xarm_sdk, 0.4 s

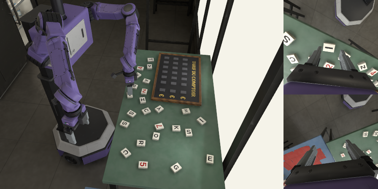R 447 -533 1076, 0 0 -100, 0 100 0, 94. L 463 -44 871, 0 0 -100, -47 88 1, 58. Base. Camera 888 -997 1896, -24 65 -72, 94 35 1
right.set_servo_cartesian([447.1, -532.8, 1075.7, -179.9, 0.0, -180.0])
right.set_gripper_position(850)
left.set_servo_cartesian([462.8, -44.4, 871.4, 179.7, -0.1, -151.7])
left.set_gripper_position(524)
base.move(0.0, 0.0, 0.0)

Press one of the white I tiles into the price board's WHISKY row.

right.set_servo_cartesian([446.7, -532.3, 1076.1, -180.0, 0.0, -180.0])
left.set_servo_cartesian([464.8, -49.2, 864.2, 180.1, -0.2, -151.0])
